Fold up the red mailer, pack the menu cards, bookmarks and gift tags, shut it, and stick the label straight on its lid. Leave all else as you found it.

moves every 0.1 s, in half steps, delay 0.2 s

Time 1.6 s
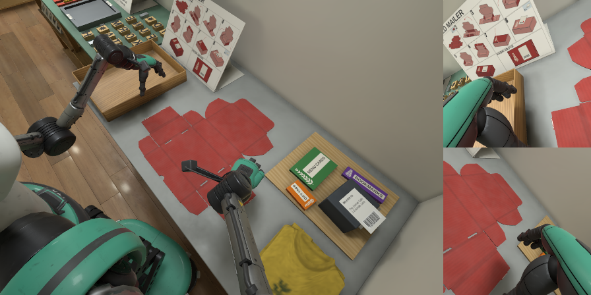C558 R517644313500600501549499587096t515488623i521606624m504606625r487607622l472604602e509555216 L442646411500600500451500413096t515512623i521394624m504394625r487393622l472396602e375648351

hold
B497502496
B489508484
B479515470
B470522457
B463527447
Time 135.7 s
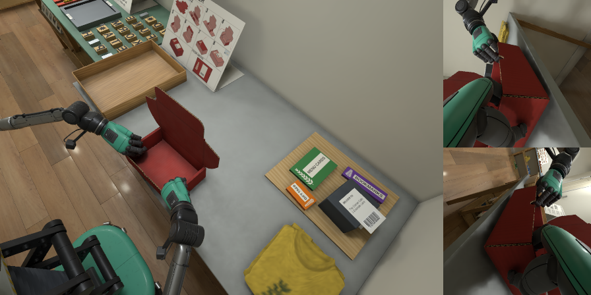C558 R476673318527581552424485563004t514534623i524553625m507553626r490543556l478542551e462641199 L436671356551581527435516575004t514468623i524448625m506449626r490456556l478458551e316644352

Rt502516495i498491497m498488494 Lt500485495i498507497 B530478538
Rt502517494i498491496m499487493 Lt500483494i498508496m496512493 B535476544
Lt500482494 B538473548
Rm497488493 Lm498513492 B540472550
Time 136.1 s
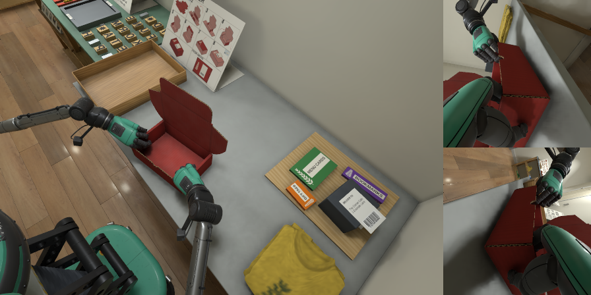C558 R485673333520581555417485553004t513534623i523553625m508553626r490543556l478542551e486641214 L440671366548581533427516566004t514468623i523448625m507449626r490456556l478458551e321645348

Lt501485495 B542471552
Lt502483494m502514491 B542471552
Lm503515491 B541472551
Lm502514492 B539474548
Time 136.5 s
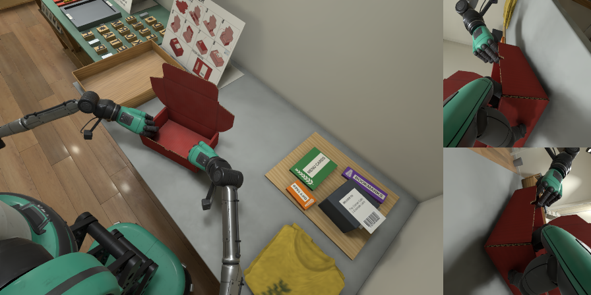C558 R492673351512581557410484542004t513534623i523553625m506553626r490543556l478542551e505641230 L443671378543581539419516556004t512468623i523448624m502449626r490456556l478458551e326644344

Lm499513492 B535475544
B530478538
Lm501514491 B525482531
Lm503515491 B519487524
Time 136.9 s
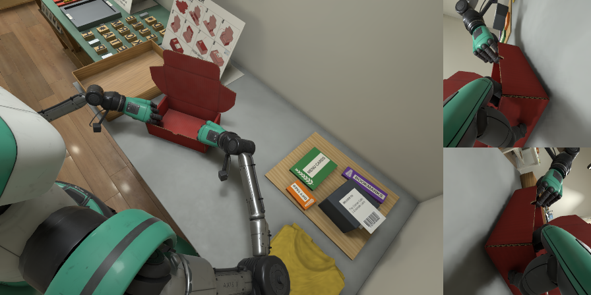C558 R496674372504582558405484529004t513534623i523553625m505553626r490543556l478542551e527641254 L444671391537582545411516544004t512468623i523448625m502449626r490456556l478458551e333644341

B512491516
Lt501483494m499513492 B505495507
hold
hold
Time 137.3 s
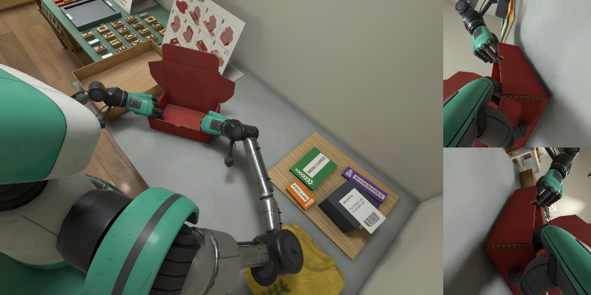C558 R497674381500582558404484522004t513534623i523553625m505553626r490543556l478542551e537641268 L444671397534582547409516538004t514468623i523448625m507449626r490456556l478458551e338645339

Li498509497m497512494
hold
hold
hold
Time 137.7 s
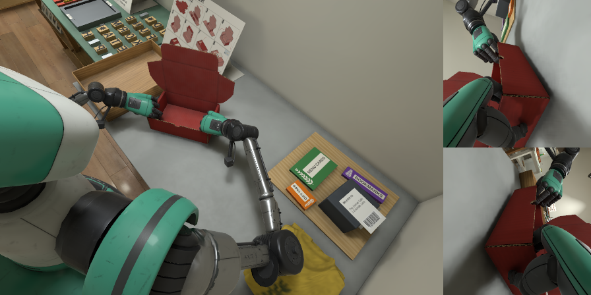C558 R497674380500581558404485522004t513534623i523553625m505553626r490543556l478542551e537641268 L444671397534581547409516538004t514468623i523448625m509449626r490456556l478458551e338645339

hold
R506498502502506500500 L511500513502506498500
R512498503502514500500 L524502528502512498500
R512500503502514500500t502514496i498492497m500489494 L526504528502512498500
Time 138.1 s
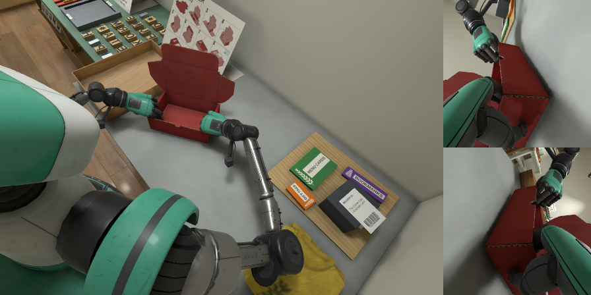C558 R497673380502581558404485524004t513534623i523553625m505553626r490543556l478542551e537641268 L444671398535581547410516540004t514468623i523449625m509449626r490456556l478458551e339645340

R508504503502510500500t502511497i499494498m500491495 L520508521502510498500t498489497i500504498m497509495
R504508502502506500500 L511510509t499488497
R500512500 L504510502502502500500
L500508498t499487496
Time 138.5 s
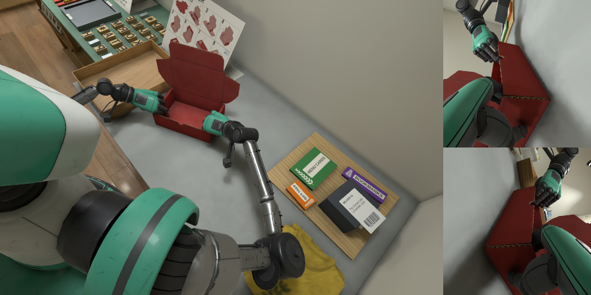C558 R500674381506580559406484531005t513533623i523552625m506553626r490543556l478542551e538641266 L449672402539580545413517546004t514469624i523449625m508450626r490456556l478458551e344646343

hold
Rt502515495 Lt500485495i499505498m498510494
Rt502514496 Lt501483495i498506498m498511494
Rt503516495i498493497m499490495 L500500500500500500500t501481494i498507497m498512493
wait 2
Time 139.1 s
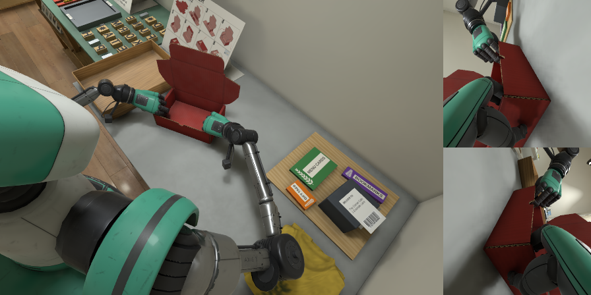C558 R500675381507580559406485532005t512533623i524552625m506552626r490543556l478542551e537642266 L449673402539579546413516546004t513469623i523449625m506450626r490456556l478458551e345647343

Lm497511493
L500500500
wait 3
Rt503515495i499494497m500491495 Lt501482494i498506498
Rt501507498i499497499m500496498 Lt500491498i499503499m498505498
Rt500499500i500501500m499500500 L500502498t500501500i501500500m500500499
Rm500501500 L500504498498500500500i500499500m500499500
Rt500499500i500502500m500502500 Lt500501500i500498500m501499500
Rt500499500i500502500m500502500 Lt500502500i500498500m500498500
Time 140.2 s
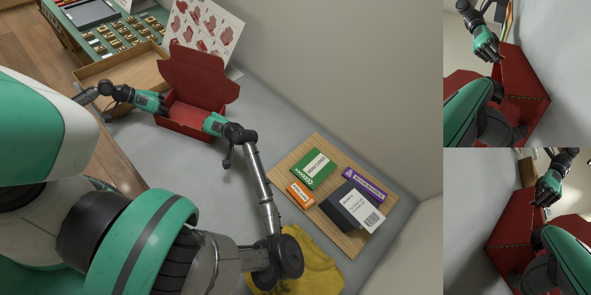C558 R500675381507580559406485532006t512531623i523552625m505553626r490543556l478542551e537642266 L449673402539579546413516546006t513470624i523449625m508449626r490456556l478458551e345647343

Rt500497500i500503500m500503500 Lt501503500i500497500m500497500
Rt502491500i500512500m500513499r500499502l500499501 Lt501509500i500488500m501487499r500500503l500500502
Rt503486501i500518501m501518500r500498506l501498505 Lt501512500i500484500m500482499r500502506l500501503
Rt502491501r500499505l500498503 Li500484501m499483500r500504505
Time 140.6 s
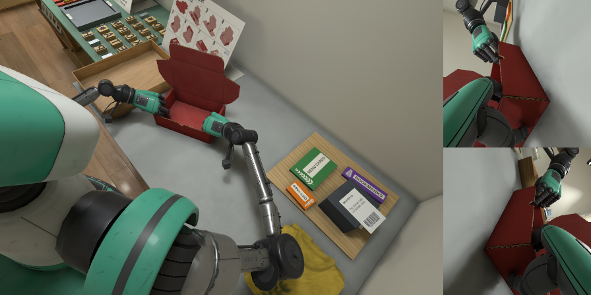C558 R500675381507580559406484532013t512528624i523556625m505556626r490543556l478542551e537642266 L449673402539580546413516546013t513473624i523445625m509446626r490456556l478458551e345647343

Rt501498500m501507500r500499503l501499505 Lt501503500m498491500r500502506l501502505
Rt501502500i501502500r500498505l501499504 Lt501499500m498497500r500500505l501501503
Rr500498505l501499504 Lt501496501r500500506l500500503
Rr500499505l500500502 Lr500500505l500500502
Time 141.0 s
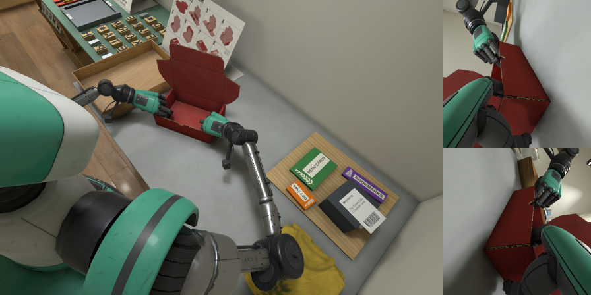C558 R500675381507580559406484532040t514518624i523572626m506573626r490541561l478540555e537642266 L449673402539580546413517546040t514484624i523428626m508427625r490460561l478460555e345647343

Rr500500505l500500501 Lr500500506l501501502
Rr500501505l500500501 Lt500499500r500500506l501500501
R500504502 Ll501500501
R500488500r499502504 L502490500
R498462498 L502464498
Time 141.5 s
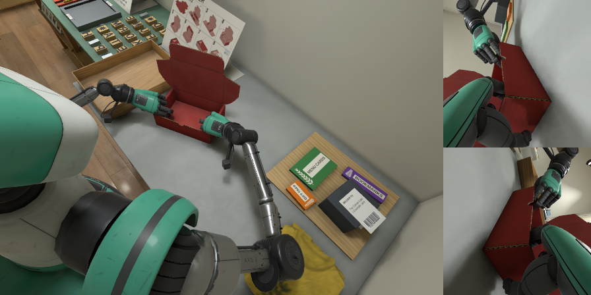C558 R500675381507580560406484532038t515520624i524573626m506573625r490539566l479539559e537642266 L449673402540580546413517546037t515480625i523427626m507427625r490460566l479461559e344647343

R498440496r500501500 L500440498
R498434494r500500498 L498432496r500500499
R507436489494508504500 L488436499496488498500r500500498
R523438486489522509500r500500498 L475446508486470495500r500500498
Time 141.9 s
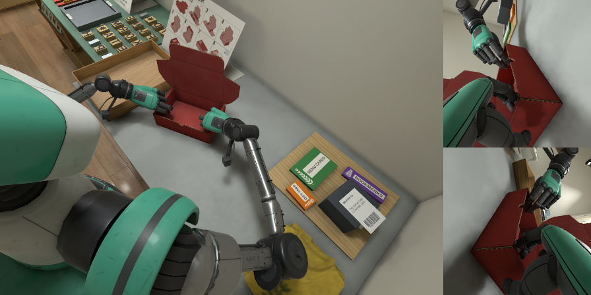C558 R499666380507580559406484532038t515520624i524573626m506573625r490541569l479539560e540639266 L449664402539580546413516546037t515479625i523427626m507427625r490460570l479461560e344644346

R537448481483536513500r500500498 L465462513479456494500r500500498
R549462480477546518500 L459478517477448492500r500500498
R555472480475550518500 L457486519475446492500
R557472480475550518500 L457488519475446492500
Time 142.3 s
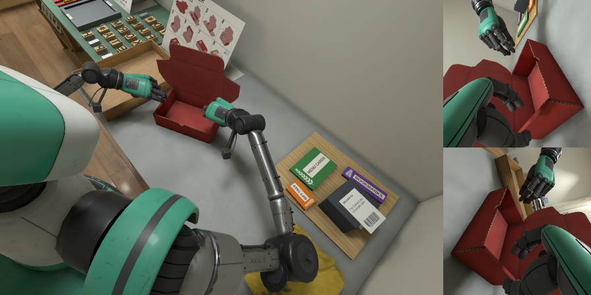C558 R504655377510585552414482547038t515520624i524573626m506573625r490541567l479539560e543634264 L444654403532583545406522526037t515479625i523427626m507427625r490460568l479461560e339641345

R559472480475550520500 L457490521475444492500
R559472480475550520500 L457490521475444494500
R557474480473552518500 L457490519475444494500
R557474480473552518500 L457490521475444492500
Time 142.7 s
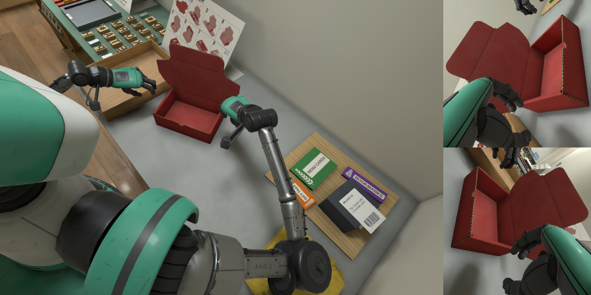C558 R518648371512595528445483582038t515520624i524573626m506573625r490541566l479539560e547627261 L432652408519590539407530476037t515479625i523427626m507427625r490460567l479461560e335642340

R559472480475550520500 L457490521475444492500
R561472479475550520500 L457490521475446494500
R543482485481538513500 L457488521475446494500
R517492493 L455490521475444494500
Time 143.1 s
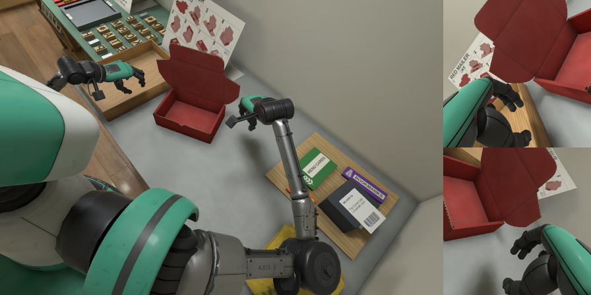C558 R531642366504600506482494598038t515520624i524573626m506573625r490541566l479539560e549623262 L423650412511596528428527436037t515479625i523427626m507427625r490460567l479461560e337644339

L467494517482458495500
L484496507492482499500
hold
hold
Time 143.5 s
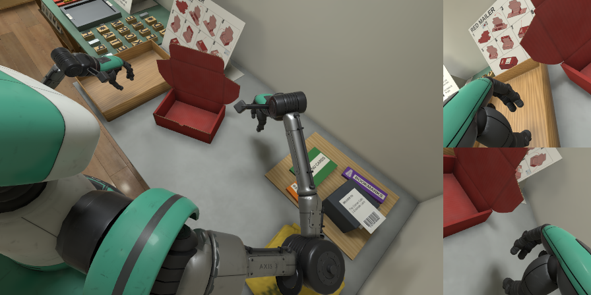C558 R535641364500600500495500600038t515520624i524573626m506573625r490541566l479539560e549622262 L415648415508598517454519413037t515479625i523427626m507427625r490460567l479461560e340645340

hold
hold
hold
R500498500
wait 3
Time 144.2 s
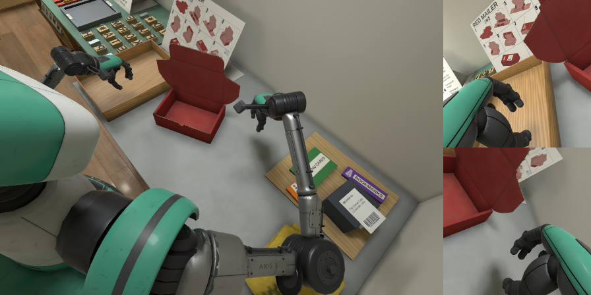C558 R535641364500600500494500600038t515520624i524573626m506573625r490541566l479539560e549622262 L415648415508598516455518413037t515479625i523427626m507427625r490460567l479461560e340645341

Rt500498500i500505500m500501500
Rt500484501i500521498m500512500r500501505l500500502
Rt498466497i499536493m500530496r498511532l500501518
Rt499455488i497542487m499545489r496548548l496524542
Rt498463483i497534484m498539485r496579533l490565535
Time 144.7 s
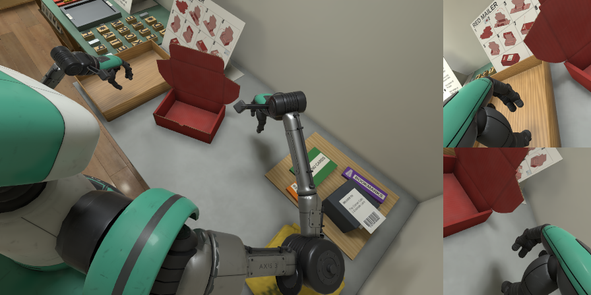C558 R535641364500600500494500600073t514503625i524594624m506588625r490541578l479538566e549622262 L415648415508598516455518413037t515479625i523427626m507427625r490460567l479461560e340645341

Rt501477485i498520488m498523489r498574504l490579505
Rm499512492r502542489l494555484
Rt502497496i500503498r502516491l500522485
Rt501500499m500501500r501503499l502507493
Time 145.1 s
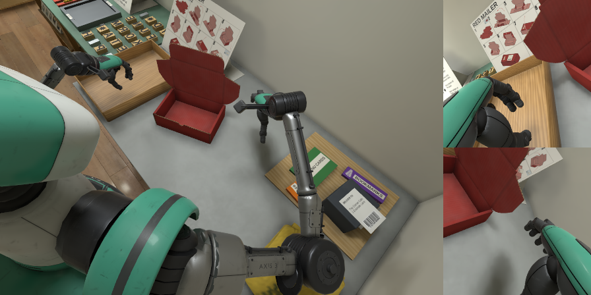C558 R535641364500600500494500600096t514466609i521628608m504626611r486621610l469611597e549622262 L415648415508598516455518413037t515479625i523427626m507427625r490460567l479461560e340645341

R521504490502492498500t500506505i500494505m500493506r500494506l503494506
R556514478504482494500t500512510i500488510m500488510r500489509l502491509
R580518470505474492500i500488510m500489509r500489509l501495505
R588520467507472489500t500508506i500495504m500495504r500495504l501497502
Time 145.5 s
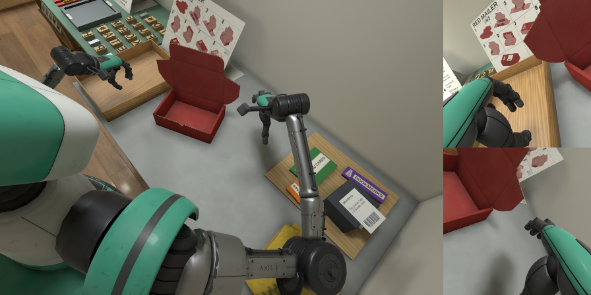C558 R540642362503600501488499599096t515470612i521624612m504623615r487623611l471616593e550621258 L415648415508598516455518413037t515479625i523427626m507427625r490460567l479461560e340645341

R586520467507472489500t500503502i500499500m500499500r500497502
R586520467507470489500t500498498i500496501m500498500 L500500500
R586522467507470489500t500494496i500497502m500498501
R586522467505472490500t499500500
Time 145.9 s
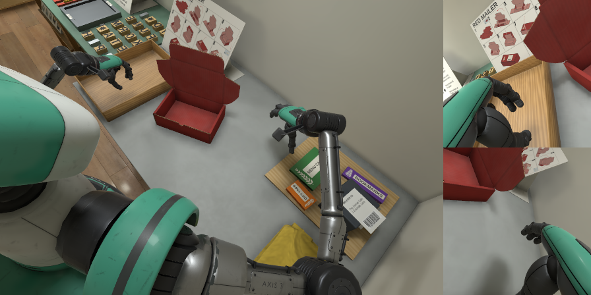C558 R560647355509599508466496594096t515477617i521617617m504617618r487617616l473611598e550616249 L415648415508598516455518413037t515479625i523427626m507427625r490460567l479461560e340645341

R586520467505472488500t500505503i500502499m500501500
R586520467507472487500t500510505i500497501m500498501
R588522467507472487500t500501500i500500501m500500501
R588522467505472488500t500501500i500499500m500499500
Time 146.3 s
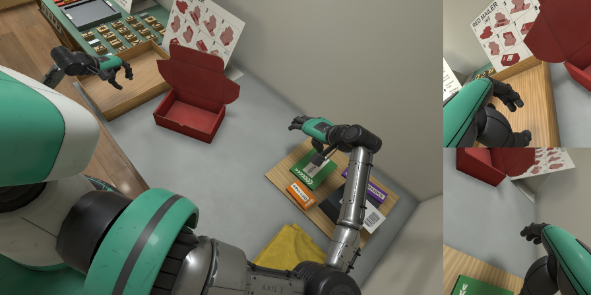C558 R579652348515598515446495584096t515479618i521615618m504616620r487617616l473610598e550618249 L415648415508598516455518413037t515479625i523427626m507427625r490460567l479461560e340645341

R562516475503478492500t500498499i500501500m500501500
R527506490502490496500
hold
hold
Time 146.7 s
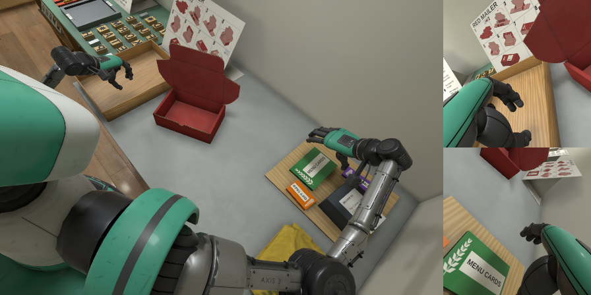C558 R592655343517597520434496575096t515479618i521615619m504616620r487617616l473610598e550619254 L415648415508598516455518413037t515479625i523427626m507427625r490460567l479461560e340645341

Rt500499500
R500500500
R500508498
R502534496
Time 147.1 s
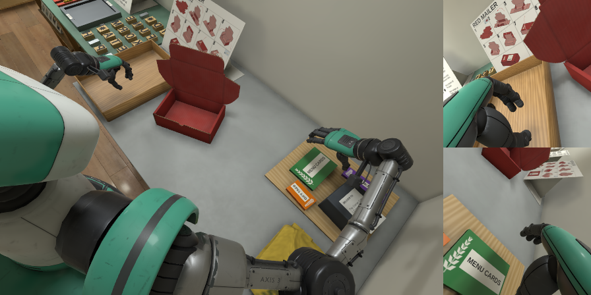C558 R592655343517596520434496575096t515478618i521615619m504616620r487617616l473610598e550619254 L415648415508598516455518413037t515479625i523427626m507427625r490460567l479461560e340645341

R501562492500502500500
R501572492
R502564494500502500500
R502550496
